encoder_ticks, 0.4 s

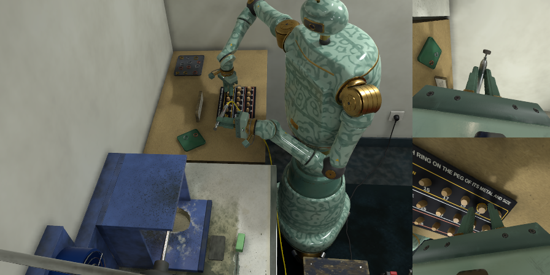R joints 83 96 -116 122 -130 68 2, 261 -452 39, 0 0 -100, 21 -98 0, 31. L joints 16 7 -48 115 -5 -34 -57, 453 -93 218, 76 -65 -1, 0 -1 100, 15. Torso joints 382. Base. Camera 851 1018 1358, -20 -67 -72, -92 38 -10
2995,3137,724,3434,569,2818,2068,31,2229,2127,1496,3352,1992,1661,1401,15,382,0,0,2048

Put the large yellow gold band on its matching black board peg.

3124,3180,749,3429,812,2887,1876,40,2223,2120,1500,3348,1983,1665,1403,0,382,0,0,2048
